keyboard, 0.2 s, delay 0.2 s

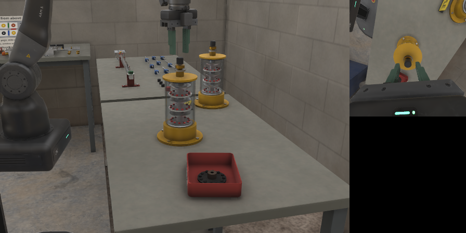R 13 180 1120, 0 100 0, 78 0 62, 41. Base. Camera 475, 0 34 94, 100 0 0

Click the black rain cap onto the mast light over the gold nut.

> a36 r16 w19 z65
